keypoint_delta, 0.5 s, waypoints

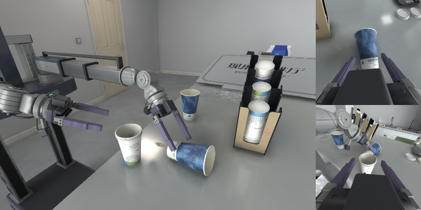R -181 239 435, 94 34 6, 6 0 -100, 80. L 57 337 441, 42 75 -51, -65 -14 -75, 80. Camera 406, -2 42 91, 100 5 0

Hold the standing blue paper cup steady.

R500500500 L530519445488551555474525568
